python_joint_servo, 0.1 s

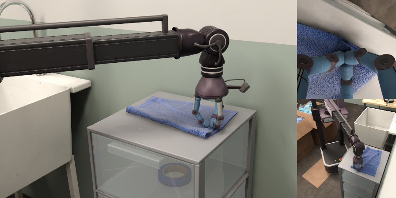R joints -3 198 198 0 -90 143, 885 51 901, 0 0 -100, -76 -65 0, 1, tips 0 -9 142, 6 -1 141, -8 5 142. Torso joints 666. Camera 568 -897 1354, 13 93 -35, 99 -16 -4
arm.servo_j([-0.060, 0.198, 0.198, -0.002, -1.570, 2.488])
arm.gripper.move(0.001)
arm.move_thumb(0.000, -0.009, 0.142)
arm.move_index(0.006, -0.001, 0.141)
arm.move_middle(-0.008, 0.005, 0.142)
torso.move(0.666)

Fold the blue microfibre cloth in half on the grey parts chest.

arm.servo_j([-0.045, 0.193, 0.193, 0.051, -1.522, 2.471])
arm.gripper.move(0.026)
arm.move_thumb(0.000, 0.013, 0.127)
arm.move_index(-0.021, -0.012, 0.117)
arm.move_middle(0.022, -0.012, 0.116)
